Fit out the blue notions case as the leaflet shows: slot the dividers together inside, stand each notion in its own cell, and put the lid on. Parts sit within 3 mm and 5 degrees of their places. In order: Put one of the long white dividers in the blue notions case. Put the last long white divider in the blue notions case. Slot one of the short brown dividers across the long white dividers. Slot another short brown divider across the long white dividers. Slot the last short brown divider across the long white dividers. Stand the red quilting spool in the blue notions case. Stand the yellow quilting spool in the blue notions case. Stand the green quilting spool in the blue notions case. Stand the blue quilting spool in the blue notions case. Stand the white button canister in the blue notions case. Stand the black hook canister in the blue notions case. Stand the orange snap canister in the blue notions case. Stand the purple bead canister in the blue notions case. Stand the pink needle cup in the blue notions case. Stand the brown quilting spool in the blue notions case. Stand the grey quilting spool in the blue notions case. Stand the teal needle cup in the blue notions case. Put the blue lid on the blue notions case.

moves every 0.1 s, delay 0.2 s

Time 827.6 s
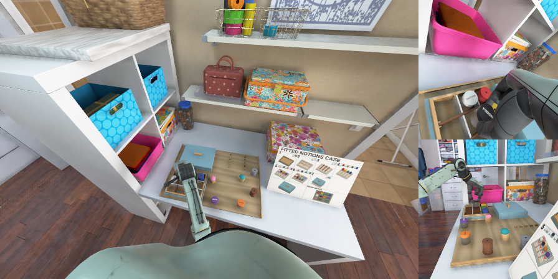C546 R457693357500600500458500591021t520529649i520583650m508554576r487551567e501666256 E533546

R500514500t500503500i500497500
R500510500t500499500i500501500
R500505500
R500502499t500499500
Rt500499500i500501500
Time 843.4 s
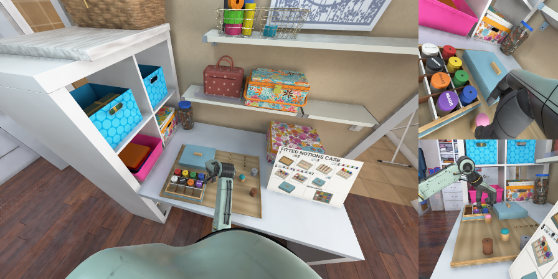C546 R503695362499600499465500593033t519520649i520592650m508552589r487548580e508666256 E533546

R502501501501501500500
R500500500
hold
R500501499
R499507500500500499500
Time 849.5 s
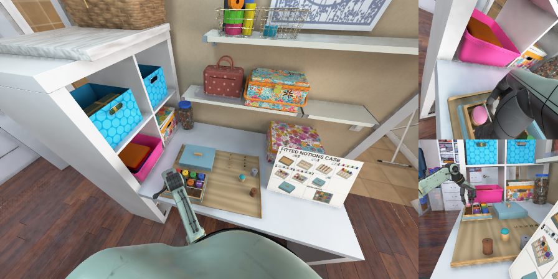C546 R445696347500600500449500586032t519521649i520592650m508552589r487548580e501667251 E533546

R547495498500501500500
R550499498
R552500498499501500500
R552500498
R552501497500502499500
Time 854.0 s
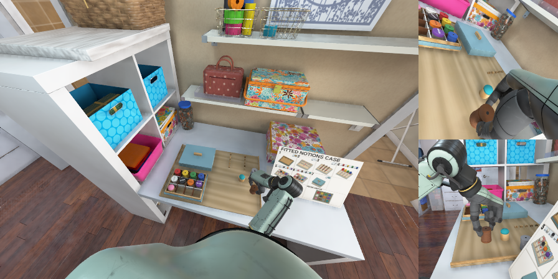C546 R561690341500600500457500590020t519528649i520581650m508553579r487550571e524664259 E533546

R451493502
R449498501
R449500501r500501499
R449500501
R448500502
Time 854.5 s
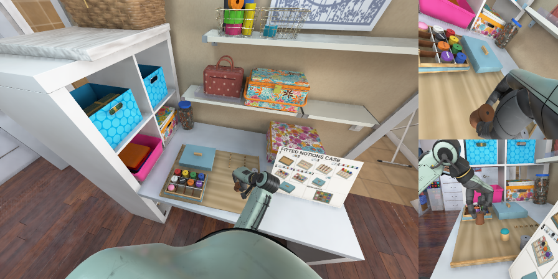C546 R535686342501600500457501590021t519528648i520581650m508554576r487551568e513667251 E533546

R448500502
R449500502
R448500501501500501500
R448500501
R449500501
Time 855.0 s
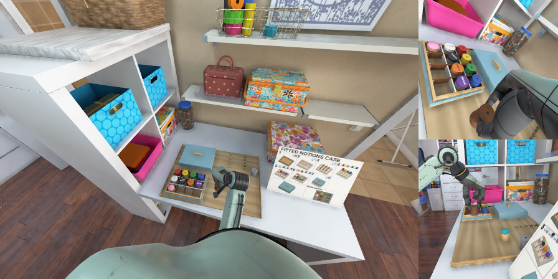C546 R509686343501600500457501590021t519528648i520581650m508554576r487551567e508667245 E533546

R449499502
R448500503
R448500502
R450501502
R452502502
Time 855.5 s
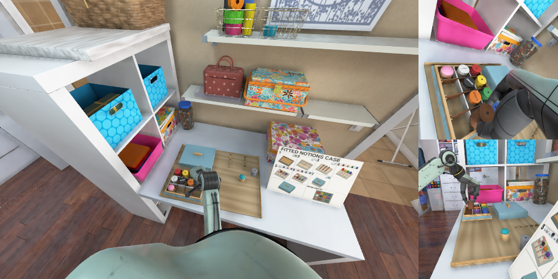C546 R477686344501600500457500590021t519528648i520581650m508554576r487551567e506667243 E533546

R455505502
R460507502
R475512501
R489514500
R497509500
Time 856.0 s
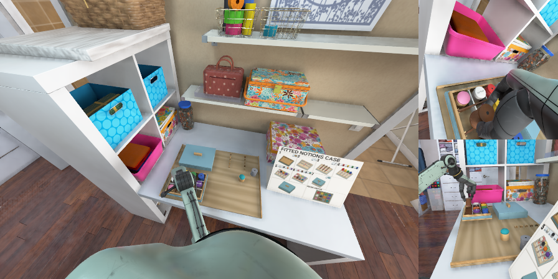C546 R455689345501600500457500590021t519528648i520581650m508554576r487551567e504667247 E533546

hold
hold
R501506500
R501513500
R501516499500500501500
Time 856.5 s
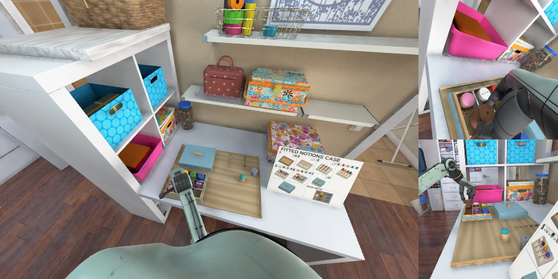C546 R454693345500600500457500590021t519528648i520581650m508554576r487551567e504667246 E533546

R501517499t501508499i501493499
R500514500500500500500t500503500i500498500
R500510500t500499500i500500499
R500506500i500500499
Rt500499500i500501500
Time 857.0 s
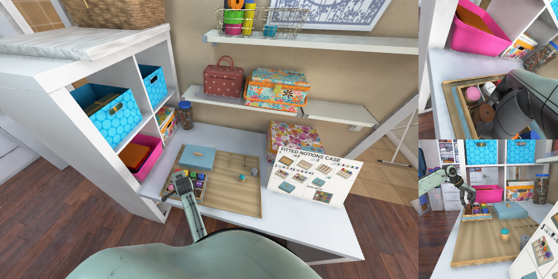C546 R454701344500600500457500590022t519527649i520582650m508554576r487551567e505667244 E533546

Rt500499500
Rt500497500i499503500
Rt500494500i499507500m500499504r500499504
Rt501494500i500508500m500498508r500499506
Rt500495500m500498509r500499506
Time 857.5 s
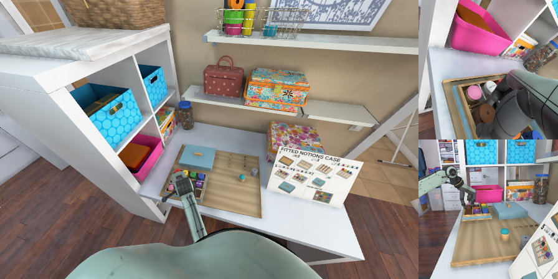C546 R454701344500600500457500590028t519523649i519586650m508553577r487551568e505667243 E533546

Rt500499500m500500507r500499507
Rt500501500m500501505r500499506
R501497500r500499505
R501489500m499500502
R508483502
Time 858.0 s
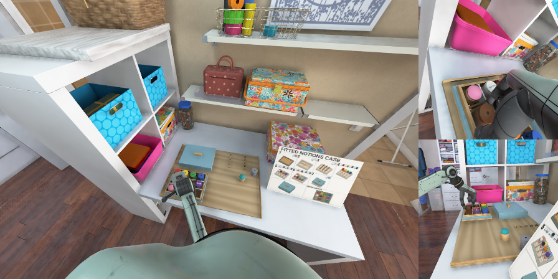C546 R455701344500600500457500590033t520520649i520592650m508552588r487549579e505667243 E533546

R522483506500499500500m500500501
R535486510
R543491512500499500500
R546496512
R548498513500498499500
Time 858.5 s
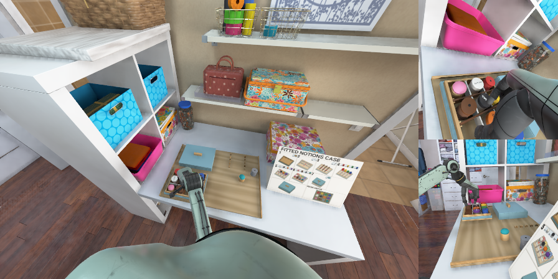C546 R469693348499600500455499590033t520521649i520592650m508552589r487549580e505667245 E533546

R550500513
R551500513499499499500
R551500513499499499500
R551500513500498499500
R550501513
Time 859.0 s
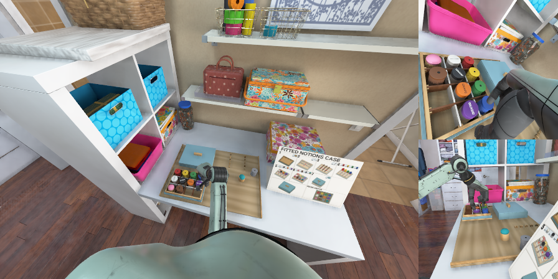C546 R494693355499600500453500588033t520521649i520592650m508552589r487549580e507667250 E533546

R550500513500499499500
R550500513500499499500
R551500513500499500500
R551500513500498499500
R550499513
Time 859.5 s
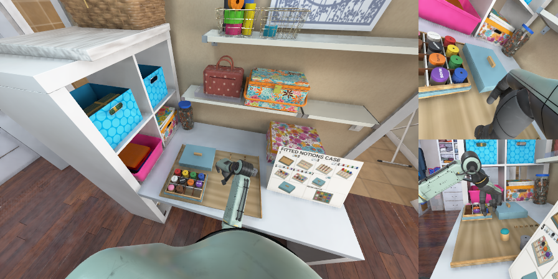C546 R522693362499600500450500587033t520521649i520592650m508552589r487549580e513665261 E533546

R550499513500499499500
R550499514500499500500
R551500513500499499500
R550500512500498499500
R547500512
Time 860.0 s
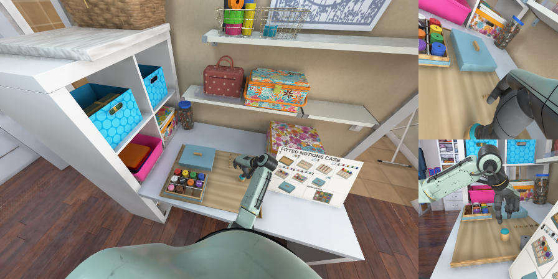C546 R553693370499600500447500585033t520521649i520592650m508552589r487549580e529658277 E533546

R544500512500499499500
R537501510500499499500
R527501507
R516502504
R506501501
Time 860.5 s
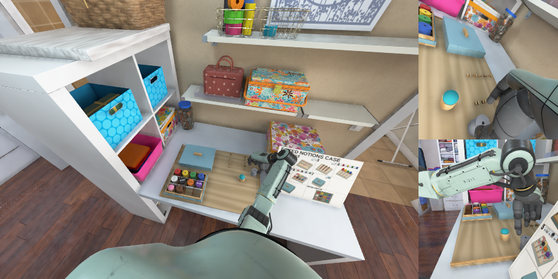C546 R575694376499600500445500584033t520521649i520592650m508552589r487549580e543648287 E533546

hold
hold
R500500500
R500503501
R499510501
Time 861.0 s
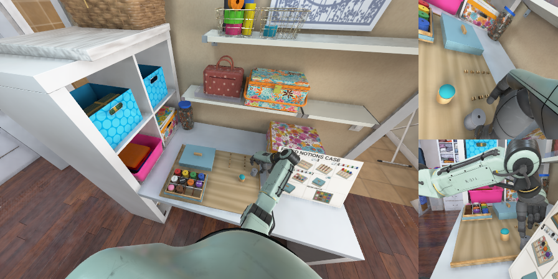C546 R577694376500600500445500584033t520521649i520592650m508552589r487549580e544648287 E533546

R498517501t500503500i500496500
R499520500t500505500i500495500
R500517500t500505500i500495500
R500511500t500504500i500495500
R500506500t500504500i500494500
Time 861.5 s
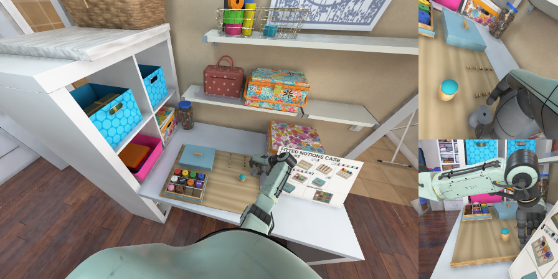C546 R576702376500600500445500584026t520525649i520587650m508552589r487549580e544648287 E533546

Rt500504500i500494500
Rt500504500i501494500
Rt500502499i500497499
Rt500506498i501493498m500500498r500500498
Rt500510498i501490498m500499496r500500496
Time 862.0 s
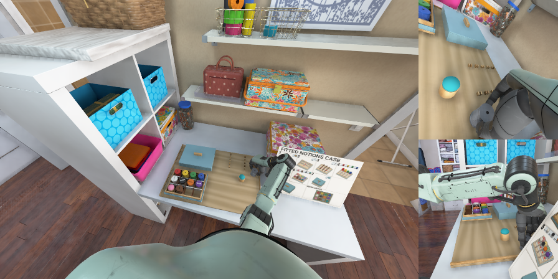C546 R576704376500600500445500584021t520527649i520582651m508552589r487549580e543648287 E533546

Rt501511498
R500496500i501490498m500500496r500500497
R500488500m500500496r500500497
R499478500m500500496r500500497
R496469499m500500496r500500497
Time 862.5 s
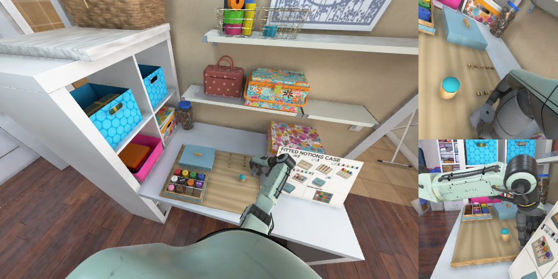C546 R576701376500600500445500584020t519528648i520581650m508552584r487549574e543648287 E533546

R487466496m500500496r500501497
R474471492
R462481488m500501497r500501497
R454492485
R450499485
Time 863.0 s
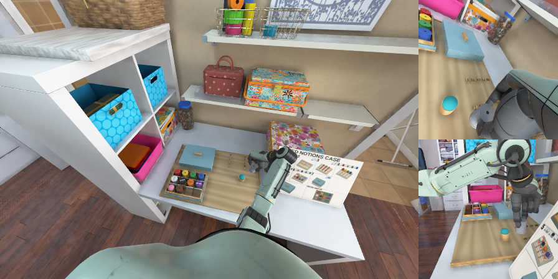C546 R566686373501600500446500584020t519528648i520581650m508552578r487550570e537653283 E533546

R449501484m500501499r500502498
R449501484
R450501484
R451501484
R451500484
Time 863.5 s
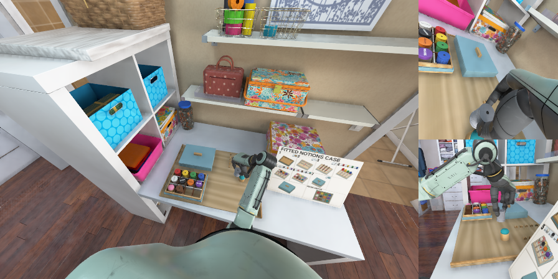C546 R538686364501600500446500584021t519528648i520581650m508554576r487552567e522661271 E533546

R450500485
R450500484
R450500484
R451500484
R451501484
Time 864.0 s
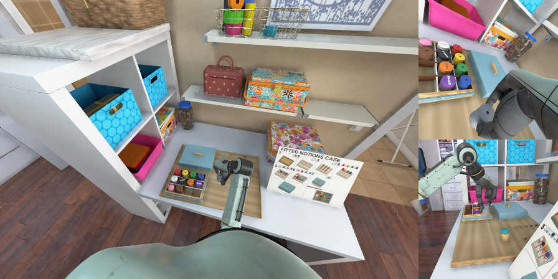C546 R510686355501600500446500584021t519528648i520581650m508554576r487552567e511666258 E533546

R451501484
R451500484
R450499484
R452502485
R456506486
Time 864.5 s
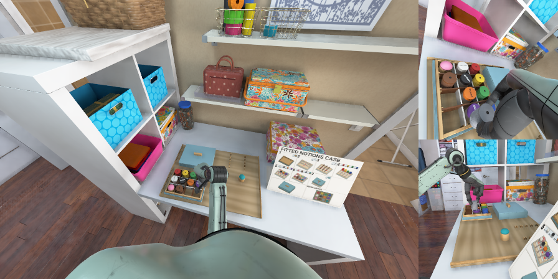C546 R483686346501600500446501584021t519528648i520581650m508554576r487552567e506667247 E533546

R466510489
R482514494
R494514498
hold
hold
